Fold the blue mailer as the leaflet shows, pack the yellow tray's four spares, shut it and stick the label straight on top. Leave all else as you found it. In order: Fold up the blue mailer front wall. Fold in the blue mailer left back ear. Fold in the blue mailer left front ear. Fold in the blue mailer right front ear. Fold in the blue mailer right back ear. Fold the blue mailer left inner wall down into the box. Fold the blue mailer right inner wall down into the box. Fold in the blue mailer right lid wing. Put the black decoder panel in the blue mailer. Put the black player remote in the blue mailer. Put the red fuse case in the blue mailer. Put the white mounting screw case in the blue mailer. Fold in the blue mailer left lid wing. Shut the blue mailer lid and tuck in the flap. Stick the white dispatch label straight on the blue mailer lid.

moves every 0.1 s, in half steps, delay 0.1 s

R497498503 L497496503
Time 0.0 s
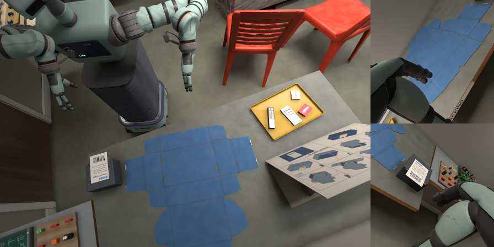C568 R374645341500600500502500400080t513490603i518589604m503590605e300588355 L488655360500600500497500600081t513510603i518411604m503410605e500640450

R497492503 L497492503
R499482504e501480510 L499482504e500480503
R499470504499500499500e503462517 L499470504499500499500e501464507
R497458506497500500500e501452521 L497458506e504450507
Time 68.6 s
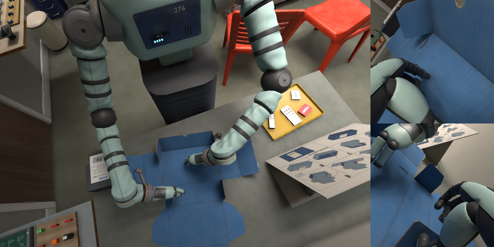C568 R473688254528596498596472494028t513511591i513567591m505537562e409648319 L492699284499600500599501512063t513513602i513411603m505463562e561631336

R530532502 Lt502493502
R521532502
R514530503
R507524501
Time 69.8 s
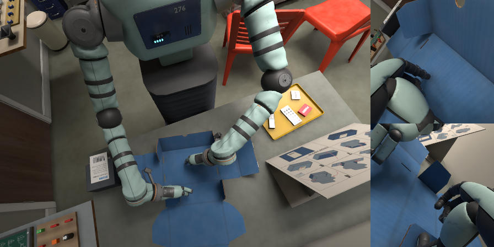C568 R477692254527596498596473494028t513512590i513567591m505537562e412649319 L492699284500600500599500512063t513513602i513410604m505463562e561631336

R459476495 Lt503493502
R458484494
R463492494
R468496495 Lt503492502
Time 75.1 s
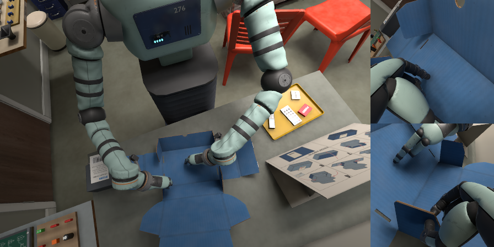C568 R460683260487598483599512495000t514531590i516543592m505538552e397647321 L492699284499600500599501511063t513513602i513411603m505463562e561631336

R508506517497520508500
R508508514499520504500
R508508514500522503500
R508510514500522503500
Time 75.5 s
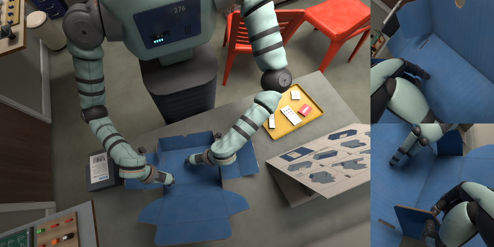C568 R461684263481597483597516479000t514531590i516543592m505538552e398649324 L492699284499600500599501511063t513513602i513411603m505463562e561631336

R508512514497524500500 Lt504491502
R510514516496530496500
R510514516496530493500
R510514513496528493500
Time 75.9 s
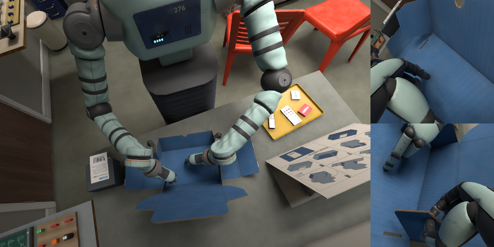C568 R463686266479596484590513460000t514531590i516543592m505538552e399652329 L492699285499600500599501511063t512513602i513411603m505463562e561631336

R510514510496526490500
R508514509494522489500
R506514509494516489500
R503512509493508490500
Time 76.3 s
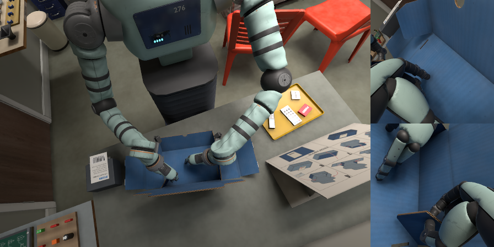C568 R465688268484597483582504444000t514531590i516543592m505538552e401657336 L492699285499600500599501511063t512513602i513411603m505463562e561631336

R500510506494502494500t504517489i504483485
R500508503
hold
hold
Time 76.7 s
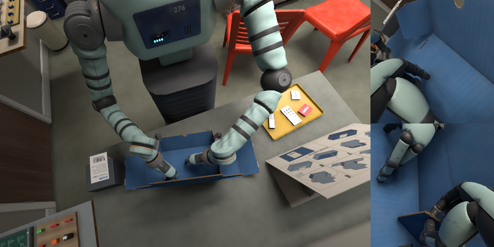C568 R465689269487597480581499442000t514531590i516543592m505538552e400658340 L492699285499600500599501511063t512513602i512411603m505463562e561631336

hold
R501508499
R501514499
R501520499
R500522497 Li503515504
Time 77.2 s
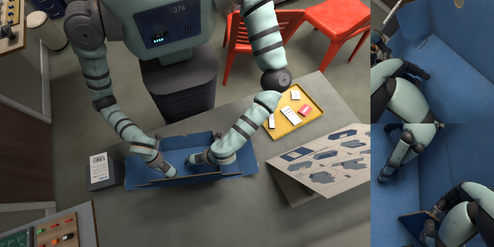C568 R465689269487597480581499442000t514531590i516542592m505538552e400658340 L492699285500600500599501511063t512513602i512411603m505463562e561631336

R500524497t503518489i504484487 Lt505491502
R500524497
R500524497
hold
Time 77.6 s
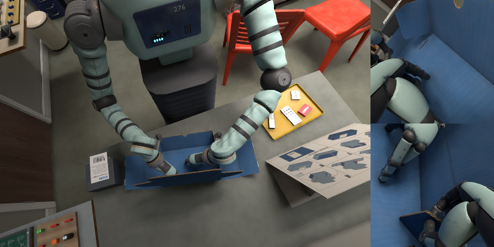C568 R465690269487597480581498442000t514530589i516542590m505538552e400658340 L492699285500600499599500512063t512512602i512411603m505463562e560631336

hold
hold
R499526499 Li504516504
R499528499 Lt505491502
L504526504
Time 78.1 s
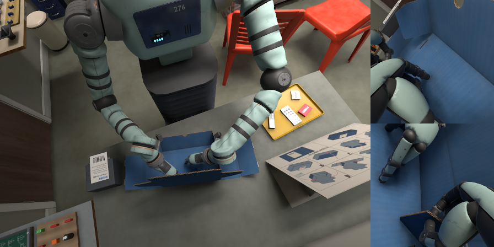C568 R465690269487597480581498442000t514530589i516542590m505538552e400658340 L492699285500600499599500512063t512512602i512410603m505463562e561631336

R499528496 L506506506e508498500
L506486506e517486497
R499528499i503485490 L503476500
L500470497t499502501i501502501
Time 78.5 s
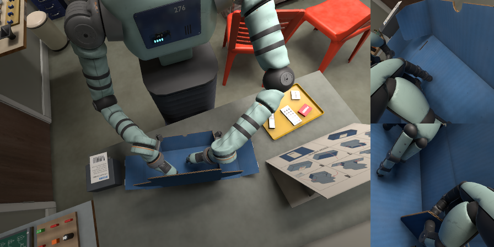C568 R465691269487597480581499442000t514529589i516542589m505538551e400658340 L493698286500600500599500512051t515506603i515421606m505463562e563630335

L499456499t497505500i498489498
L500440497i497487497
L503430497t498503499i497490497
L507428499503498500500
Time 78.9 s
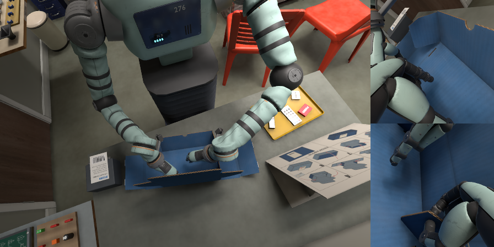C568 R465691269487597480581499442000t514529589i517542589m505539551e400658340 L493688286500600500599500512056t514508604i514416606m505463562e566624334

L518436502504492501500
R496530499 L534448503504488501500
L555464505507480501500
L572476508510474504500
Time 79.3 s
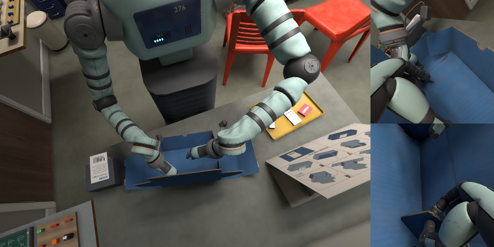C568 R465691269487597480581499442000t514529589i517542589m505539550e400658340 L497674287499600501599500517060t513510603i513411604m505463562e574616334

L581484511510470504500
L582486509511470503500
L576488509511472503500
L566490508510474502500
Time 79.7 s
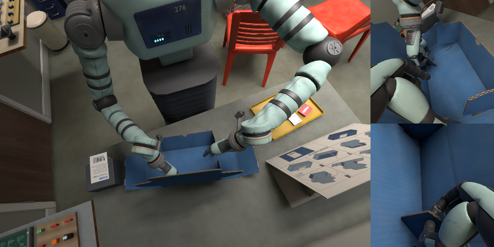C568 R466691269487597480581499442000t514529589i517542589m505539550e400658340 L514669289496600507592501538060t513510603i513411604m505463562e588612343

L548492503507482501500
R496528499 L531494500504488501500
L514498497
R496530499 L503500497
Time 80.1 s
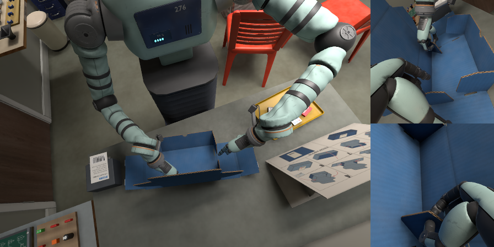C568 R465691269487597480581499442000t514529589i517542589m505539550e400658340 L526667292492599511585501552060t513510603i513411604m505463562e595608351

hold
L497500497
hold
Li501500500m500500504
Li502500500m499499517
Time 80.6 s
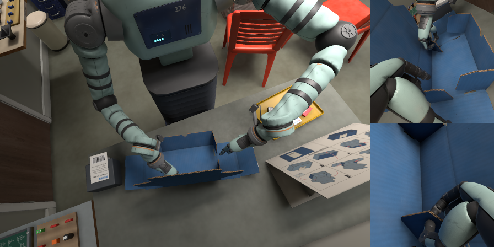C568 R466691269487597480581499442000t514529589i517542589m505539550e400658340 L526667292492599512585500552060t513510603i513411604m505463562e595608351

Li504499500m498481535
Li504499500m499454537
Lm499455524
Lm500466508
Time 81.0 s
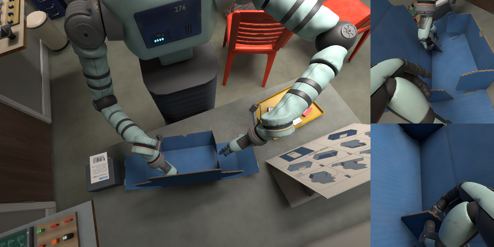C568 R466691269487597480581499442000t514529589i517542589m505539550e400658340 L526667292492599512585500552075t513510603i517411604m503436603e595608351

Lm500483500
hold
hold
L500500497501496501500e503492500
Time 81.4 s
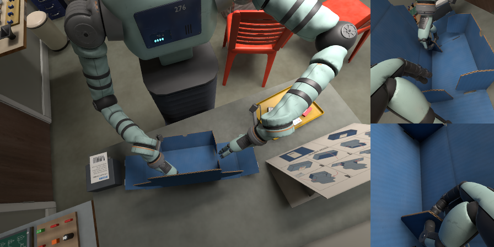C568 R466691269487597480581499442000t514529589i517542589m505539550e400658340 L526667292492599512585500552081t513510603i518411604m503411605e595608351

L506502500503492503500
L514502503504486504500
L521506507506480509500
L525508512507474510500
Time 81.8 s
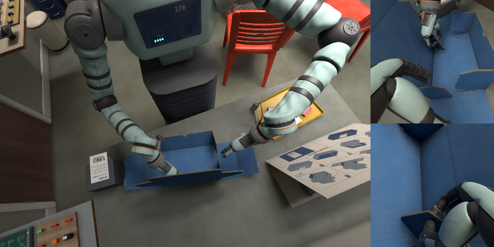C568 R466691269487597480581499442000t514529589i517542589m505539550e400658340 L529668293489599513581502559081t513510603i518411604m503411605e597607353

L528508514508470511500
L530508513508468511500
L531508514508468511500
L531508514508468511500
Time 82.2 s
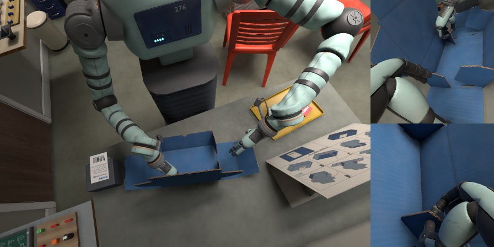C568 R466691269487597480581499442000t514529589i517542589m505539550e400658340 L535670297477596514565504576081t513510603i518411604m503411605e601607361

L531508514508468511500
L531508514508468511500
L530510516508468514500
L530510516508470514500
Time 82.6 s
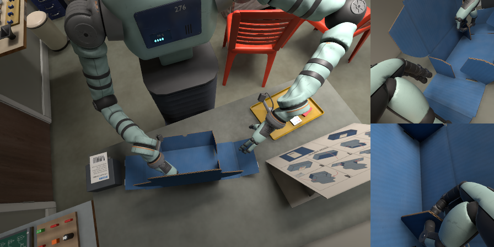C568 R466691269487597480581499442000t514529589i517542589m505539550e400658340 L542672301464593513543504590081t513510603i518411604m503411605e605606370

L528508514508470511500
L530508513508468511500
L531508514508468511500
L530508516508468511500
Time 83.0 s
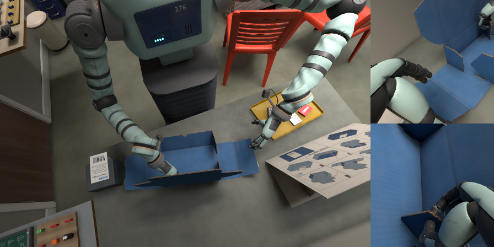C568 R466691269487597480581499442000t514529589i517542589m505539550e400658340 L548673305453588508520502598081t513510603i518411604m503411605e608604379

L530510516508468511500
L525514514508470511500
L520520511507474510500
L513532507506482506500
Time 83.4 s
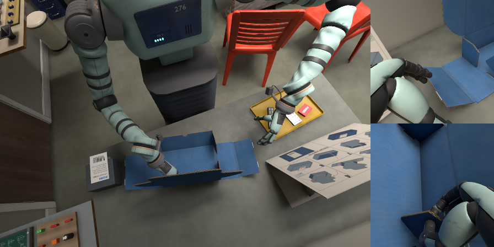C568 R466691269487597480581499442000t514529589i517542589m505539550e400658340 L554676309444583501496497600081t513510603i518411604m503411605e609604387

L504544501503490503500
L496550496501494501500
L492550494
L492542494
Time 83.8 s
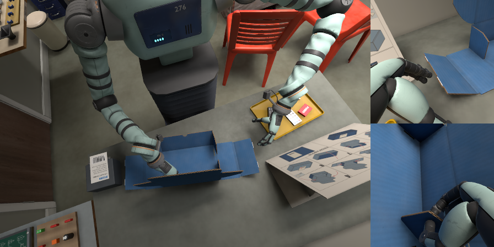C568 R466691269487597480581499442000t514529589i517542589m505539550e400658340 L555686310442581498489495599081t513510603i518411604m503411605e607611390

L493528496
L497516497
hold
hold
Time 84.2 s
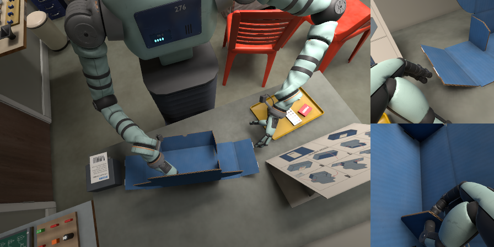C568 R466691269487597480581499442000t514529589i517542589m505539550e400658340 L554691310442582498489495599081t513510603i518411604m503411605e606617389

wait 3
L499500493
L500500492
hold
hold
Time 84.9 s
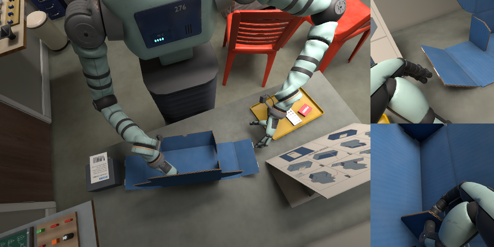C568 R465691269487597480581499442000t514529589i517542589m505539550e400658340 L554691310442582498489495599081t513510603i518411604m503411605e606617389

hold
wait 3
Le504490490
Le506478477
Le507472473
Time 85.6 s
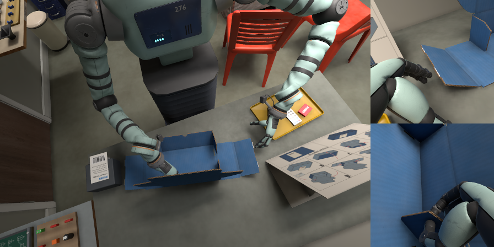C568 R465691269487597480581499442000t514529589i517542589m505539550e400658340 L555692310442582498489495599081t513510603i518411604m503411605e606616388

Le506474475
Le503480477
hold
L496502496e500492486
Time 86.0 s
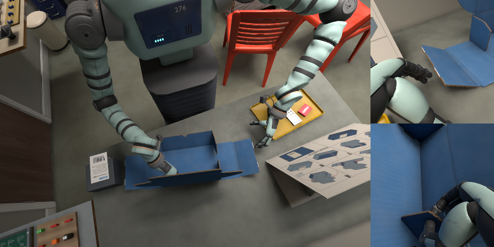C568 R466691269487597480581499442000t514529589i517542589m505539550e400658340 L554691310442582497489495599081t513510603i518411604m503411605e607610383

L484514496
L473518493
L465500493
L456484493499500499500
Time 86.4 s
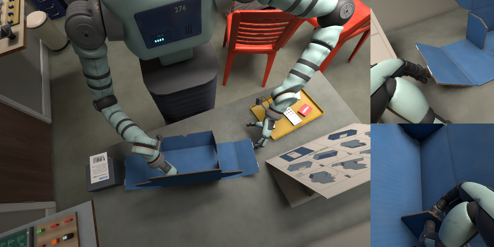C568 R466691269487597480581499442000t514529589i517542589m505539550e400658340 L551694309442582498489495599081t513510603i517411604m503411605e606612381

L441506491496500499500
L434530490496500499500
L448518492493500496500
L468496495489500491500
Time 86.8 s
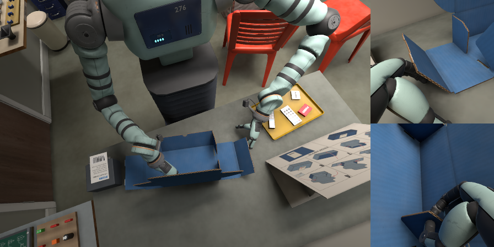C568 R466691269487597480581499442000t514529589i517542589m505539550e400658340 L539696308443582495489498599081t513510603i517411604m503411605e602622381

L479484498486496489500i502501500
L479482498486494489500
L479482498486494489500i503502501
L477480500486494489500i504503501
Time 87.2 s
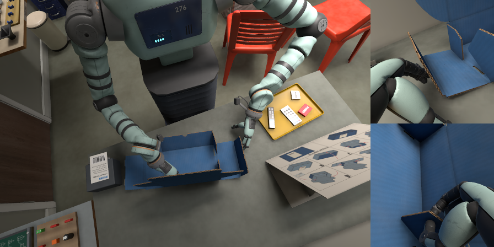C568 R466691269487597480581499442000t514529589i517542589m505539550e400658340 L535693308451586484485510598081t513510603i515409603m503410605e599630387

L475482500486492489500
L475482500486492489500
L472482500486492489500i504505502
L472482500487490487500i504506502
